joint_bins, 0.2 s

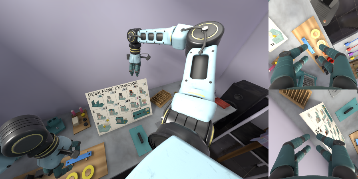R joints -11 124 3 85 -55 84 64, 434 -498 321, 0 0 -100, -41 91 0, 15, tips 19 -16 131, 19 16 131, -19 16 131, -19 -15 131. L joints 81 23 -80 114 85 -99 28, 363 15 197, 0 0 -100, -47 88 0, 28, tips 19 22 131, 19 -22 131, -19 -22 131, -19 22 131. Torso joints 741. Base. Head -52 40. Camera 107 -69 631, 47 -60 -65, -79 -62 0

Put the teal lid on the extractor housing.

127 128 128 128 128 128 128 35 128 128 128 128 128 128 128 128 128 128 128 128 128 128 128 128 128 128 128 63 128 128 128 128 128 128 128 128 128 128 128 128 128 129 129 101 128 128
